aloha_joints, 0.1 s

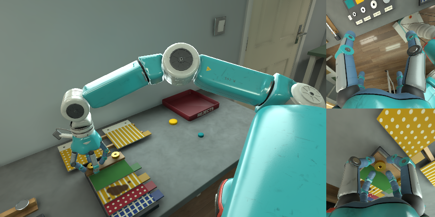R joints 117 15 -119 53 139 -71 162, 554 -13 52, 1 0 -100, -46 -89 0, 40, tips 0 -27 123, 26 0 123, 0 26 123, -27 0 123. L joints 119 78 -78 85 -62 116 -52, 429 358 320, 0 0 -100, 0 -100 0, 126, tips 0 73 123, 73 0 123, 0 -73 123, -73 0 123. Torso joints 359. Base. Camera 118 292 519, 43 -75 -50, -88 -48 -4
[2.076, 1.364, -1.356, 1.481, -1.088, 2.021, -0.903, 1.00, 0.000, 0.073, 0.123, 0.073, 0.000, 0.123, 0.000, -0.073, 0.123, -0.073, 0.000, 0.123, 2.049, 0.257, -2.069, 0.922, 2.421, -1.232, 2.836, 0.31, 0.000, -0.027, 0.123, 0.026, 0.000, 0.123, 0.000, 0.026, 0.123, -0.027, 0.000, 0.123, 0.359, 0.000, 0.000, 0.000]

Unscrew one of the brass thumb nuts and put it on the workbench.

[2.075, 1.364, -1.356, 1.481, -1.088, 2.021, -0.903, 1.00, 0.000, 0.073, 0.123, 0.073, 0.000, 0.123, 0.000, -0.073, 0.123, -0.073, 0.000, 0.123, 2.047, 0.258, -2.069, 0.924, 2.420, -1.229, 2.836, 0.32, 0.000, -0.026, 0.123, 0.027, 0.000, 0.123, 0.000, 0.027, 0.123, -0.027, 0.000, 0.123, 0.359, 0.000, 0.000, 0.001]
